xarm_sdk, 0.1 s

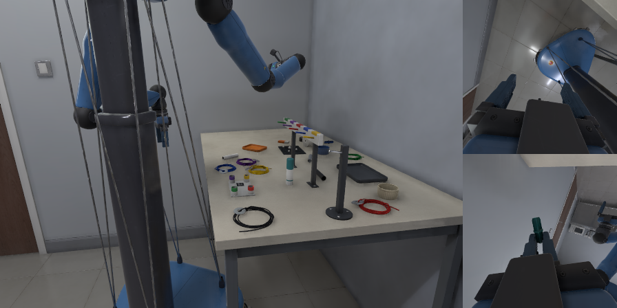R 664 -158 358, 7 95 -31, -88 -9 -47, 15. L 259 166 87, 0 0 -100, -65 -76 0, 94. Base. Camera -769 -633 392, 88 39 -28, 40 -92 -3
right.set_servo_cartesian([663.7, -157.8, 357.5, -123.5, 55.3, -32.6])
right.set_gripper_position(135)
left.set_servo_cartesian([258.5, 166.4, 87.4, 179.9, -0.2, -40.5])
left.set_gripper_position(850)
base.move(0.0, 0.0, 0.0)

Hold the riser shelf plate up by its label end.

right.set_servo_cartesian([663.7, -157.9, 357.3, -123.5, 55.3, -32.7])
right.set_gripper_position(2)
left.set_servo_cartesian([258.4, 166.3, 87.4, 179.9, -0.2, -40.5])
base.move(0.0, 0.2, -0.9)
